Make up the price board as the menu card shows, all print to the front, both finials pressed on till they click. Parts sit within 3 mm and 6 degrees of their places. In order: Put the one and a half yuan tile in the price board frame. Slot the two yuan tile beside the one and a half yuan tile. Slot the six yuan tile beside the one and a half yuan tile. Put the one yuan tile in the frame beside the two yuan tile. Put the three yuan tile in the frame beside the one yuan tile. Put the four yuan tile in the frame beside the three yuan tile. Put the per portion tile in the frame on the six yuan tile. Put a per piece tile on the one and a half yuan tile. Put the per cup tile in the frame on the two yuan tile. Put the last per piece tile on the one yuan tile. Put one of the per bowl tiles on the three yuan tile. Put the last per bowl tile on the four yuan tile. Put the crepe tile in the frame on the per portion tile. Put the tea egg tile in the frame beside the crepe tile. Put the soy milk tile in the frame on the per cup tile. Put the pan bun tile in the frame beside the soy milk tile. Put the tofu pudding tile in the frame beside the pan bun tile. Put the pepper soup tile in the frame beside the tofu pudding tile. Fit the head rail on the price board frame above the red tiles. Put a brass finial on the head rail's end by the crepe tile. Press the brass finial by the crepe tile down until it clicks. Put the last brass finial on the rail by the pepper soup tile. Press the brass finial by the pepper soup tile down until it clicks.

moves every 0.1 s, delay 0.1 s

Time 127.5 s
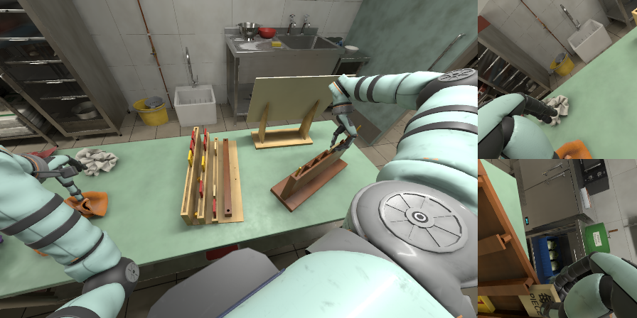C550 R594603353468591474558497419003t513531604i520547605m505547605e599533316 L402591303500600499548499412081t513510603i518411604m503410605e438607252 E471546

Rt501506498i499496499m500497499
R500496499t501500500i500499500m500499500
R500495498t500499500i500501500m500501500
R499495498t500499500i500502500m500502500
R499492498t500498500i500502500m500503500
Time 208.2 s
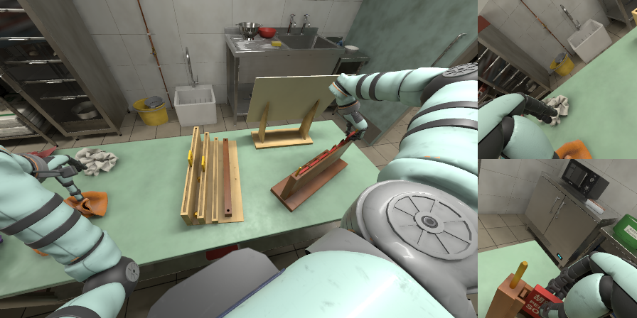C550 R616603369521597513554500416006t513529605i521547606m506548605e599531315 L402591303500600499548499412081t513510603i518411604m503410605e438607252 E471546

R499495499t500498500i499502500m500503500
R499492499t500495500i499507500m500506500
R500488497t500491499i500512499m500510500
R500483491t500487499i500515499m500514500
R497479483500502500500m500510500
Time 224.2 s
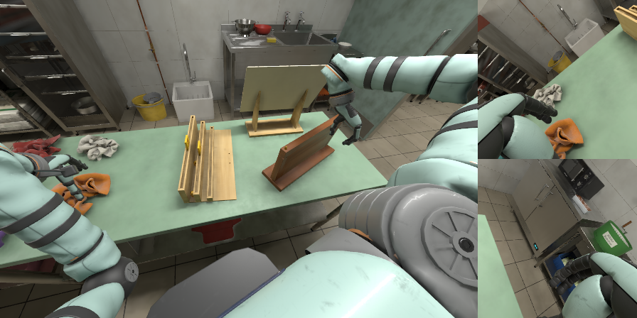C550 R589588349500600499560499420038t513514605i520564605m506564605e606524303 L403592303500600498548499412081t513510603i518411604m503410605e439607250 E471546

hold
hold
hold
hold
hold
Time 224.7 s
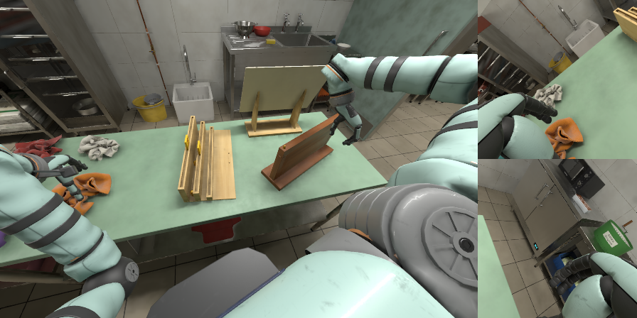C550 R589587349500600500560500420038t513514605i520564605m506564605e606524305 L402591303500600499548499412081t513510603i518411604m503410605e438607252 E471546

R500499497 L500500498
R500505497e501511502 L500506497e488511496
R500514498e501523503 L500516497e486521498
R499522500e501530503 L498524499499500499500e500525505
R498525501499500500500e501529503 L498525501e511523509
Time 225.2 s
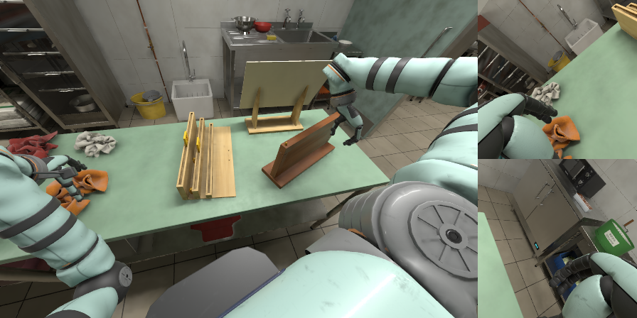C551 R589587347500600500560500420038t513514605i520564605m506564605e607523304 L403592301500600499548499412081t513510603i518411604m503410605e436607249 E471546

R500523500e501525502 L500523501500500500500e515522509
R501519498e501523500 L501519498e515520511
R501513496501500500500e501520498 L500516497e514517515
Re501514498 L499509498e510510514
R499498498501500500500 Le503503507
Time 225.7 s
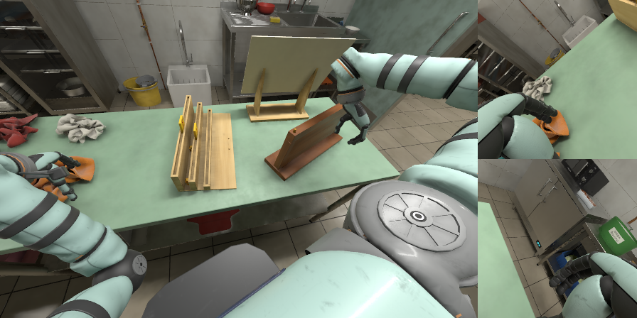C553 R593585341500600500560500420038t513514605i520564605m506564605e612524297 L407590295500600499547499412081t513510603i518411604m503410605e448605250 E471546

L500498499
hold
hold
R498492499500501500500
R495483499501503501500
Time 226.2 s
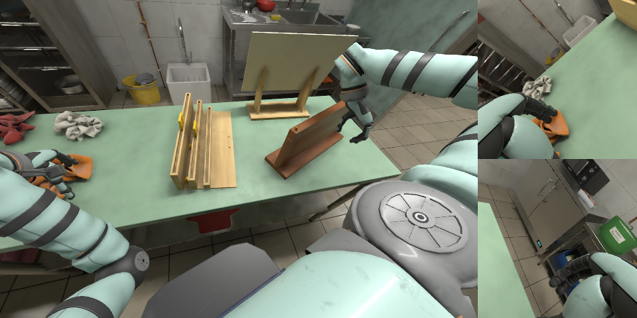C553 R593584341500600500560500420038t513514605i520564605m506564605e612524297 L407590296500600499547499412081t513510603i518411604m503410605e448605250 E471546

R484474496503509502500
R471468494505515503500
R460473492508521504500
R451481492510526504500
R447488492511529504500
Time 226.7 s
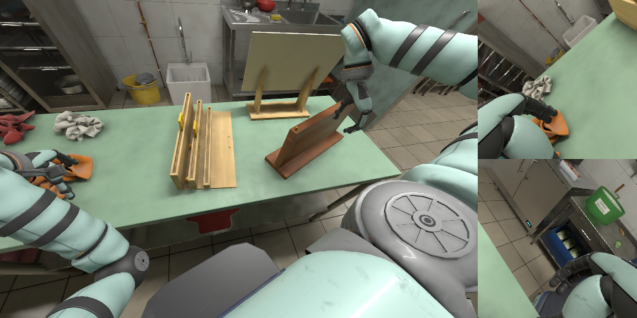C553 R579571339497599512536512408038t513514605i520564605m506564605e612523296 L407590296500600498547499412081t513510603i518411604m503410605e448605250 E471546

R446493491511529503500
R445496490512529502500
R444499490512530502500
R444502491512530501500
R444504491511530499500
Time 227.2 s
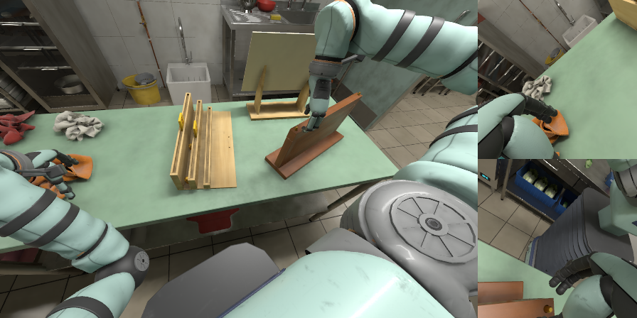C553 R550569335508594534484534408038t513514605i520564605m506565605e608523302 L407590296500600498547499412081t513510603i518411604m503410605e448606250 E471546

R443505491511529498500e471500530
R443506492511529496500e463501534
R444508492510529495500
R444510492509529494500
R444511492508528493500
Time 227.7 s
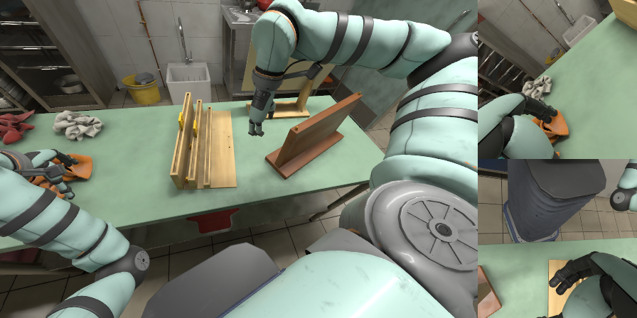C553 R518573331542582539442557442038t513514605i520564605m506565605e583524323 L407590296500600498547499412081t513510603i518411604m503410605e448605250 E471546

R444513493508528492500
R444514493507528491500
R445516493506528491500
R449518494505526491500
R456519495503523492500
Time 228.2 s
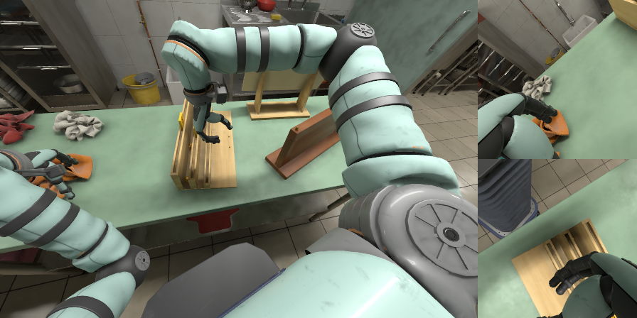C553 R490581328571568517434573483038t513514605i520564605m506565605e545528331 L407590295500600498547499412081t513510603i518411604m503410605e449605250 E471546

R471517497502516495500
R485513498502508498500
R494507498501503500500
hold
hold
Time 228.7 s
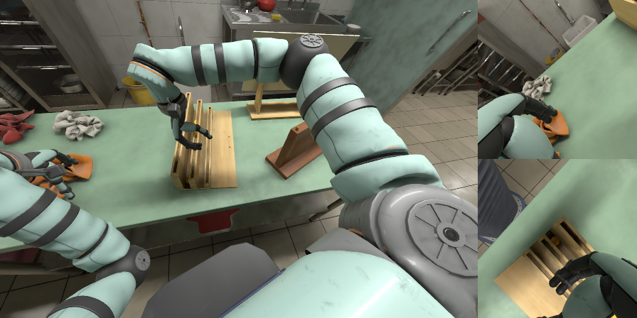C553 R481587327577564506437577494038t513514605i520564605m506565605e534532330 L407590295500600499547499412081t513510603i518411604m503410605e449605250 E471546

hold
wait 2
R501499499
R501500499
hold
hold
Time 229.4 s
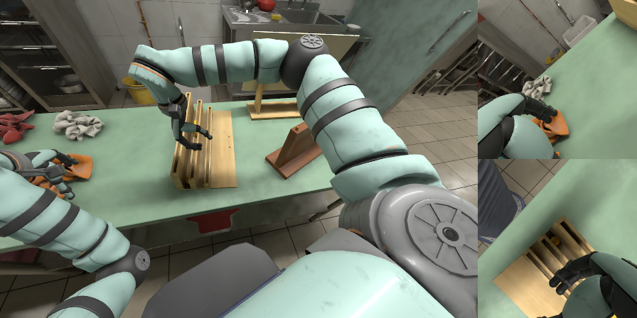C553 R481588327577564506436577494038t513514605i520564605m506565605e534532330 L407590295500600498547499412081t513510603i518411604m503410605e449605250 E471546

hold
Rt504502500i500503500m500501500
Rt525514498i501517499m500511502
Rt541533488i502535493m499533500
Rt539549473i502545482m499550490
Rt516555463i501535480m498548480
Rt491545468i501520485m498530481
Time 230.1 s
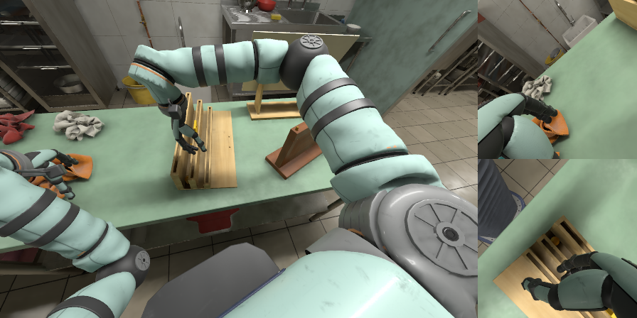C553 R481588327577564506436577494042t559552588i522606595m505607602e534532330 L407590295500600498547499412081t513510603i518411604m503410605e449605250 E471546

Rt490524481i500508492m499513489
Rt490511493i500504495m500505495
Rt496504497i500500499
Rt499495506
Rt501497503m500501499
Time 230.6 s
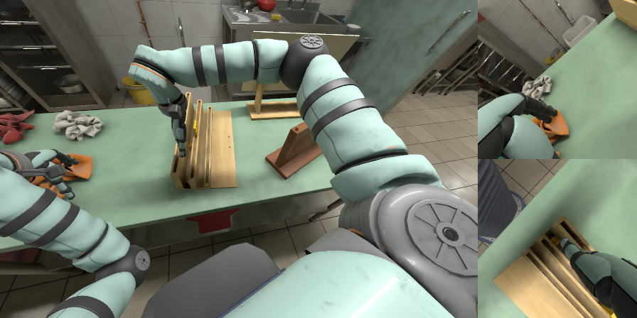C553 R481588327577564506436577494023t548587562i522617585m504628586e534532330 L407590295500600498547499412081t513510603i518411604m503410605e449605250 E471546

Rt507495501
Rt518491498
Rt517491498
Rt516489499
Rt514487500
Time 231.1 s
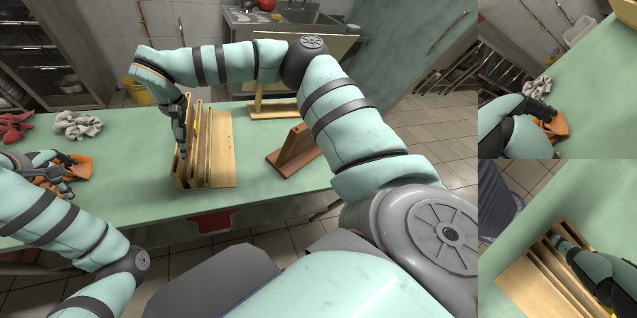C553 R481588327577564506436577494033t563577564i522617586m504629585e534532330 L407590295500600498547499412081t513510603i518411604m503410605e449605250 E471546

Rt513486500
Rt511484501
Rt510483502
Rt508480503
Rt506478505
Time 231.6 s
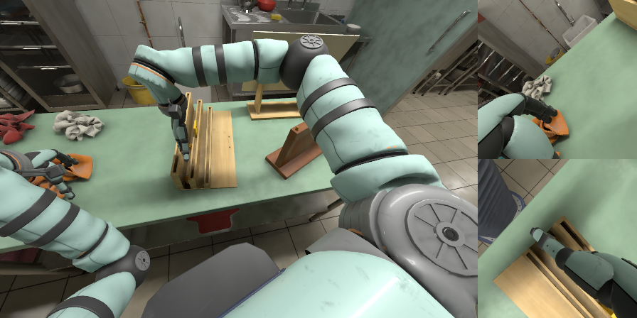C553 R481588327577564506436577494057t583553566i522617586m504629585e534532330 L407590295500600498547499412081t513510603i518411604m503410605e449605250 E471546

Rt505478504
R501496498t503477504
R501492496t501477502
R501491492t500478501
R501493487500500499500t499478500
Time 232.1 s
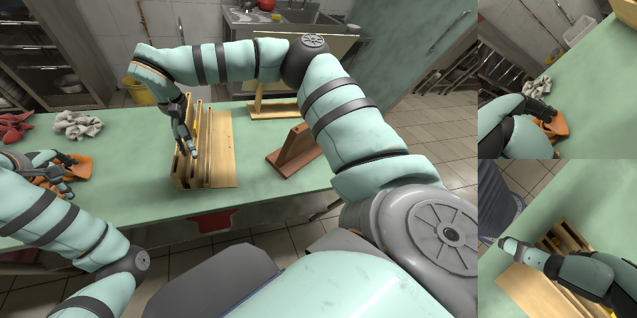C553 R481586326577564506436577494080t588519572i522617586m504629585e535531330 L407590295500600498547499412081t513510603i518411604m503410605e449605250 E471546

R501498487t498478498
R501505492t495479498
R501506497t494481498
Rt495485498
R500500499t498491497
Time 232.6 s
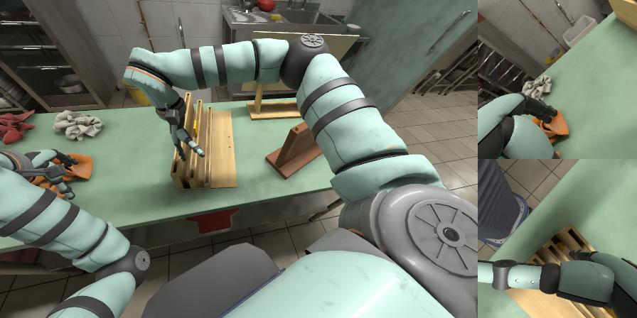C553 R482587322577563506437578494080t584490571i522617586m504629585e534532330 L407590295500600498547499412081t513510603i518411604m503410605e449605250 E471546

R500499499t497495499
Rt495494502
Rt492495505
Rt490496507
Rt490495506
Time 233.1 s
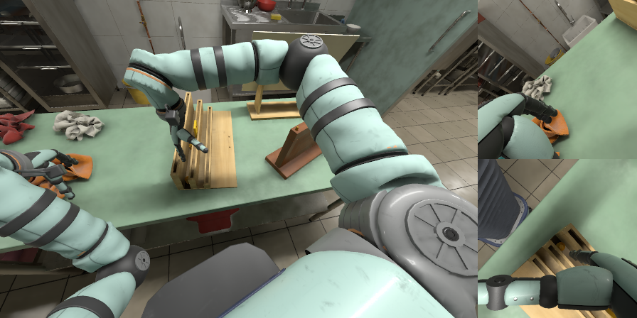C553 R481587322577563506437578494080t576480574i522617585m504629585e534532330 L407590295500600499547499412081t513510603i518411604m503410605e449605250 E471546

Rt488496508
Rt487497508
Rt489498506
Rt490498505
Rt487498506
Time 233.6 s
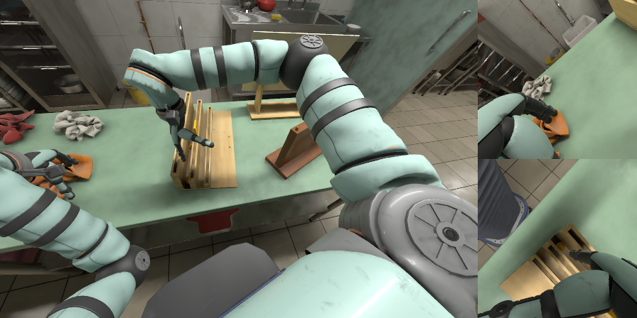C553 R482587322577563506437578494080t558475585i522618585m504629585e534532330 L407590295500600498547499412081t513510603i518411604m503410605e449605250 E471546

Rt487498505
Rt490498503
Rt490498502
Rt490499502
Rt490499502
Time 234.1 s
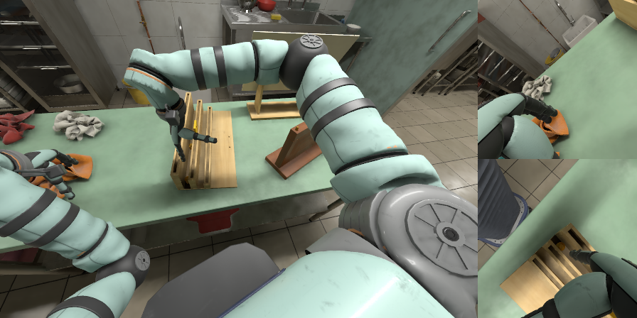C553 R482587322577563506437578494080t540473592i522618585m504629585e534532330 L407590295500600498547499412081t513510603i518411604m503410605e449605250 E471546

Rt489500502
Rt488500502
R501502499t489500501
R501510499t488501501
R501518500501500501500t490500500i500501498
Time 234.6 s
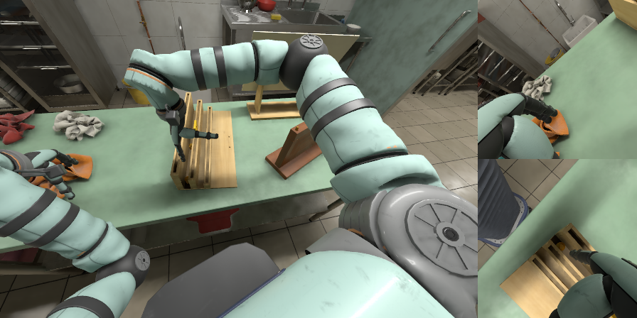C553 R482588322577563506437577494080t523473595i522618585m504629585e534534331 L407590295500600499547499412081t513510603i518411604m503410605e449605250 E471546

R501524500
R501528499t497500500
R500529499
R500528499
R501524499
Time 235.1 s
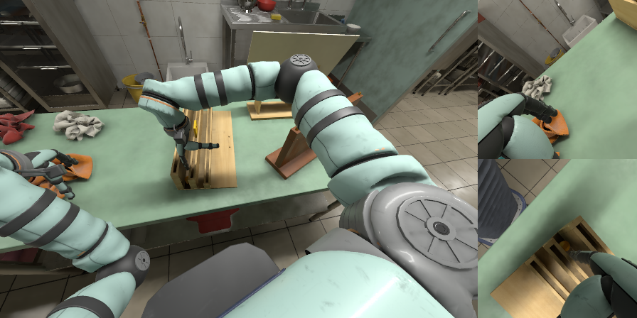C553 R482603322577564507437577495080t515474595i522617585m504629585e533544331 L407590295500600498547499412081t513510603i518411604m503410605e449605250 E471546

R501519499
R501513499
R501508498
R501505496
R501502494
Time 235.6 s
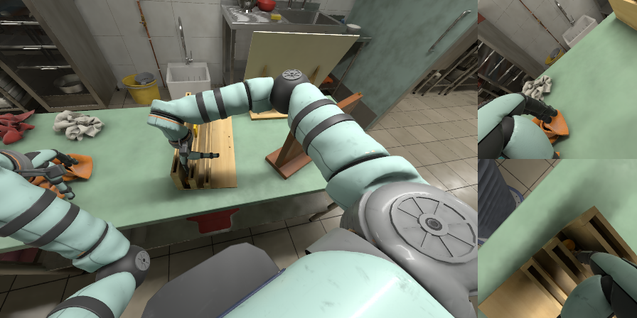C553 R482612322577564507436577495080t514474596i521618585m504629586e533548331 L407590295500600499547499412081t513510603i518411604m503410605e449605250 E471546

R502500492
R502498490
R501498492
R501498495
R501498497
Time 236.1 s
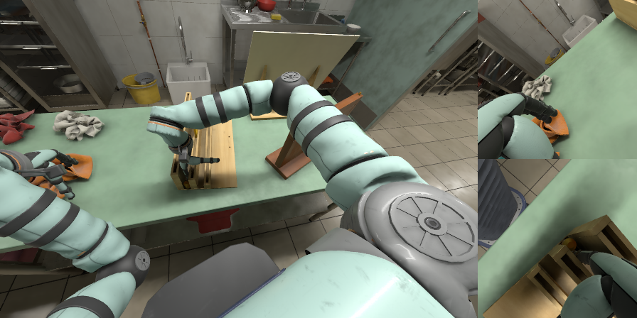C553 R482613318577564507436577495080t514474596i521618585m504629586e533549331 L407590295500600499547499412081t513510603i518411604m503410605e449605250 E471546

R501496499
R501492500
R501484501
R501473501
R501464501
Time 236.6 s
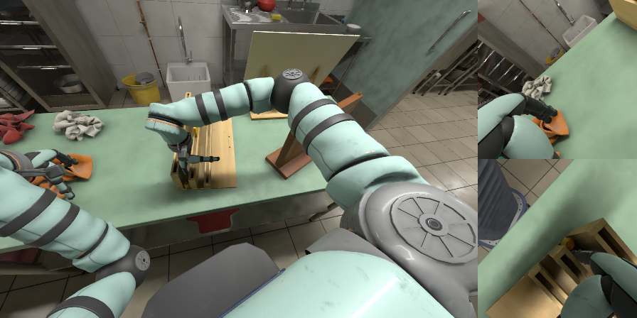C553 R482608319577564507436577495080t514474596i522618584m504629586e534544331 L407590295500600498547499412081t513510603i518411604m503410605e449605250 E471546

R500458500
R500457499
R500462498
R501472499
R501485499
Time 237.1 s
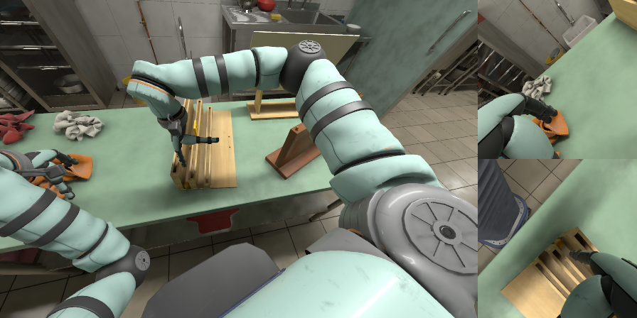C553 R482588319576564507436577495080t514474596i522618585m504629586e535533331 L407590295500600499547499412081t513510603i518411604m503410605e449605250 E471546

hold
hold
R499512505500500499500
R499525509499500499500
R500529507
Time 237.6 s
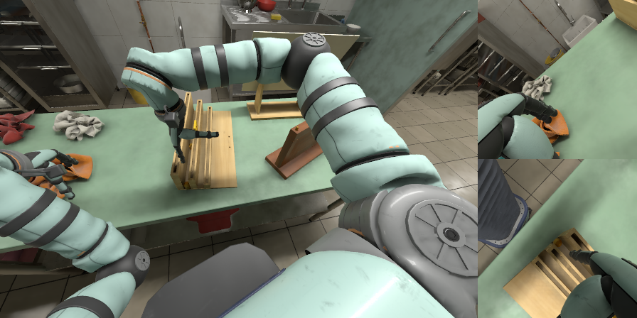C553 R482587320577563507437577495080t514474596i522618585m504629586e534532331 L407590295500600499547499412081t513510603i518411604m503410605e449605250 E471546

R500529502
R501529499
R501528498
R501524498
R501520499
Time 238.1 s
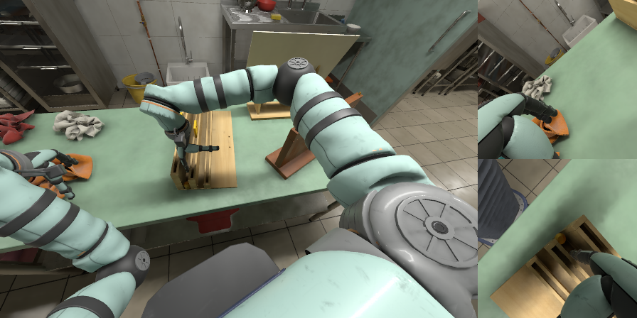C553 R482604322577563506437578494080t514474596i522618584m504629586e533543331 L407590295500600498547499412081t513510603i518411604m503410605e449605250 E471546

R500515499
R501509499
R501504497
R501502495
R501500493
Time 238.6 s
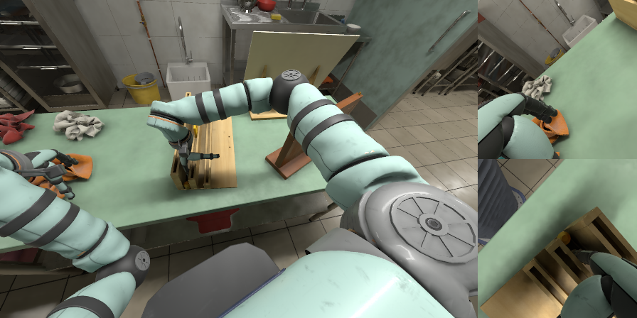C553 R482612321577563506437577494080t514474596i522619584m504629586e533548331 L407590295500600498547499412081t513510603i518411604m503410605e449605250 E471546

R501499491
R501499492
R501498495
R501498497
R501497498
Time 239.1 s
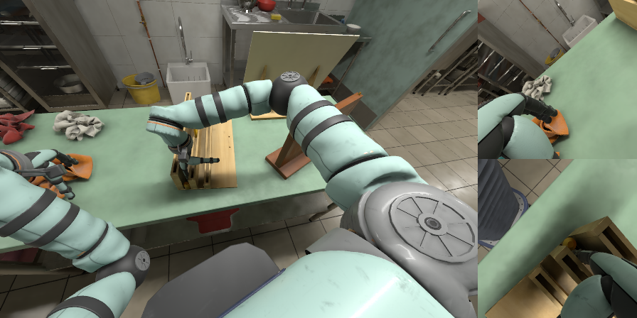C553 R482612318577563506437577494080t514474596i522619584m504629586e533549331 L407590295500600498547499412081t513510603i518411604m503410605e449605250 E471546

R500493500
R500486501
R500475501
R500465501
R500459500
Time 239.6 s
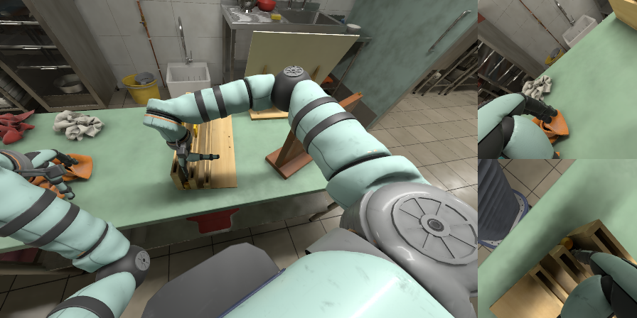C553 R482606319577563506437577494080t514474596i522619584m504629586e533545331 L407590295500600498547499412081t513510603i518411604m503410605e449605250 E471546

R500456500
R500461499
R501470499
R501482499
hold
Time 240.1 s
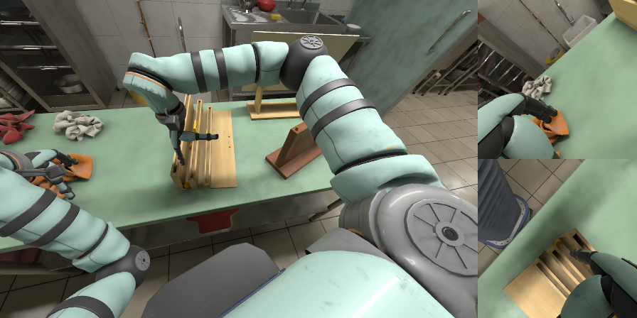C553 R482585319577564506437577494080t514474596i522619584m504629586e535531330 L407590295500600499547499412081t513510603i518411604m503410605e449605250 E471546

hold
hold
Rt500501500i500499500
Rt500504502i500493507m500495505
Rt499509505i499483514m501485513
Rt500513507i498478515m501471517
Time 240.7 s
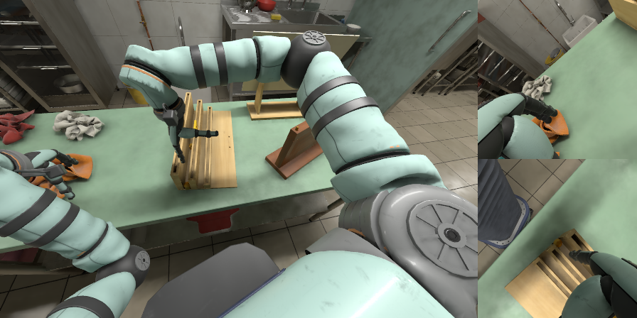C553 R482585319577563506437577494080t514475596i522616587m504628587e534531330 L407590295500600498547499412081t513510603i518411604m503410605e449605250 E471546

Rt500512506i498479512m501470514
Rt499508503
Rm501488502
hold
hold
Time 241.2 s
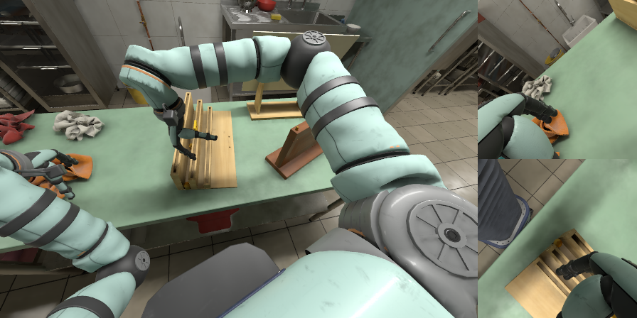C553 R482585319577563506437577494080t513490603i520587605m505591605e534531330 L407590295500600498547499412081t513510603i518411604m503410605e449605250 E471546

R499498498500496501500t500509501i500495500m500494500
R497497497500490504500t500515501i500489500m500489500
R494497494499481507500t500515501m500488500
R493497491498473510500t500513500i501494498m500488500
R492497490497468511500t500513500i501493499m500488500
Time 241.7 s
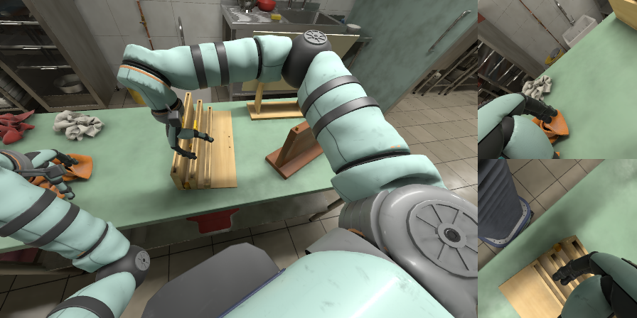C553 R480584318571568518435574483063t513503604i519576606m506580605e535531330 L407590295500600498547499412081t513510603i518411604m503410605e449605250 E471546

R491498491495466512500t500506500i500488500m500488500
R491500492493465511500t500505500i500494500m500495500
R491502492491465510500i500495500m500495500
R491504492490465509500i500499500m500499500
R491506493489465508500t500508499i500496500m500495499
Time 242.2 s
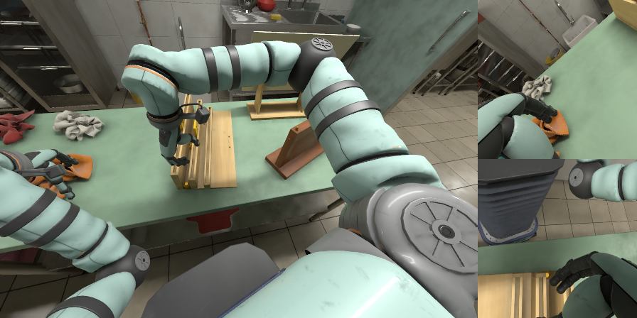C553 R474585315533583544447555435040t513514604i520566605m506566605e539534332 L407590295500600499547499412081t513510603i518411604m503410605e449605250 E471546

R491510494488464506500t499500500i500499500m500499500
R490515494488465504500t500507499i500496500m500496499
R491522494489469503500t500497500i500499500m500500501
R492529495490474502500
R495526497494483501500i500501500m500501500
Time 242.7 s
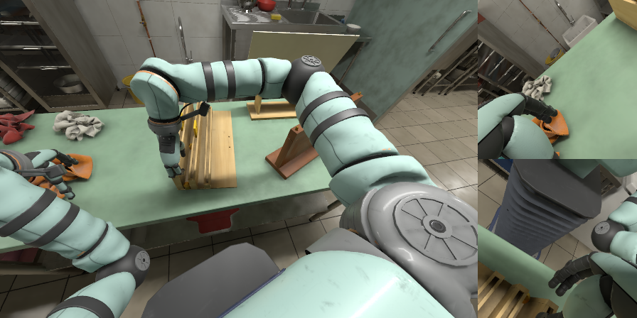C553 R467595311495595531501531405032t513518604i520562605m506563605e536544332 L407590295500600498547499412081t513510603i518411604m503410605e449605250 E471546

R499518499498493500500
R501508499
hold
hold
R500499499
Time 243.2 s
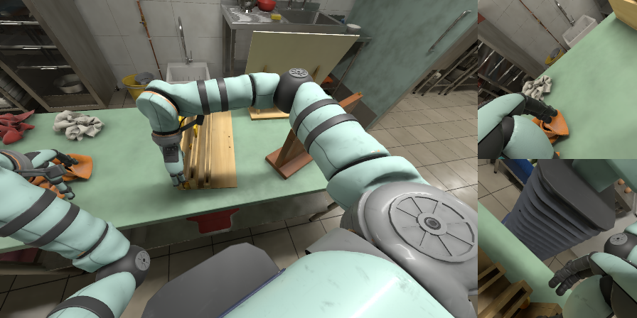C553 R466602310492596527511528405035t513515604i520563605m506563605e535547332 L407590295500600499547499412081t513510603i518411604m503410605e449605250 E471546

R500500499
R500505499500499500500
R500512498
R501519498
R501524499
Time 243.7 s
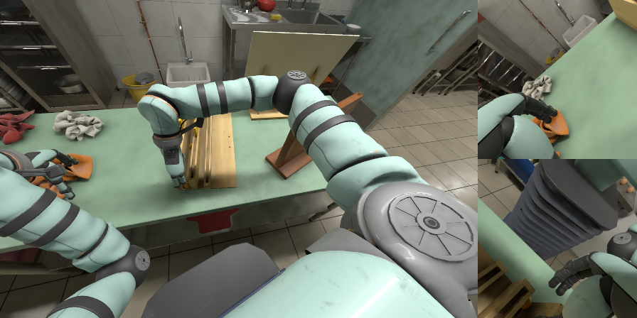C553 R466607310492596527512528405035t513515604i520563605m506563605e534550331 L407590295500600498547499412081t513510603i518411604m503410605e449605250 E471546

R500525500
R500523499
R501520499
R501517499
R501513499
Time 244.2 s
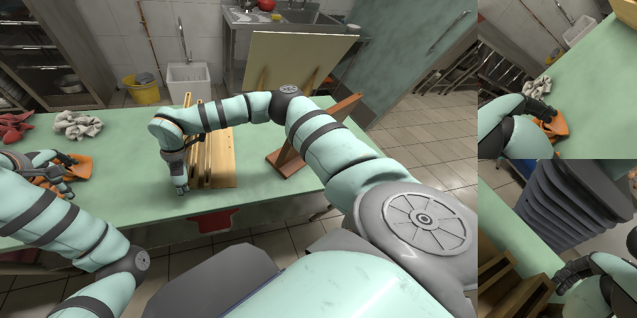C553 R466620310492596527512527405035t513515604i520563605m506563605e534558330 L407590295500600498547499412081t513510603i518411604m503410605e449605250 E471546

R501509499
R500504499
hold
hold
hold
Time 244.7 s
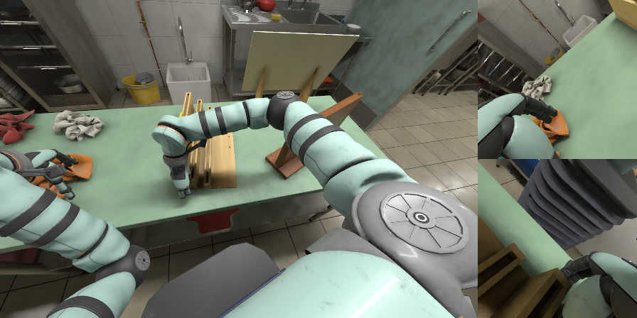C553 R466624310492596527512528405035t513515604i520563605m506563605e534559330 L407590295500600498547499412081t513510603i518411604m503410605e449605250 E471546

R501500499t500505500i500495500m500496500
R501501499
Ri500495500m500496500
Rt500503500i500495500m500496500
Rt500503500i500495500m500496500
R500499499t500503500i500495500m500496500
